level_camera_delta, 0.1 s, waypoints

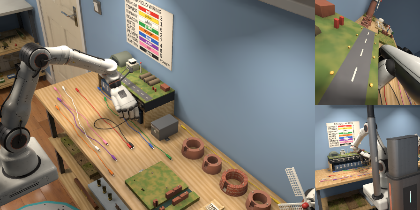R -121 1146 1466, 16 98 7, 49 -2 -87, 0, tips 23 53 154, 26 77 157, 9 64 89, -14 61 80, -31 60 72. Base. Camera 1181, 0 59 81, 100 0 0

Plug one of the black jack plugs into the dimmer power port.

R507499505500500500501t505518490i504482489m500500500r500500500l501499501 B500500500
